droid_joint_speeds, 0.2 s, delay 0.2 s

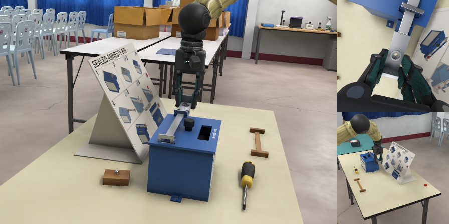R joints 122 26 50 104 -65 -61 -29, 723 -61 144, 0 1 -100, 100 0 0, 32. Torso joints 565. Camera 601 936 425, 16 -94 -30, -98 -19 7

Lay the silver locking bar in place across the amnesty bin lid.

[0.00, -0.03, 0.01, 0.00, 0.01, 0.01, 0.02, 1.00, 0.000]
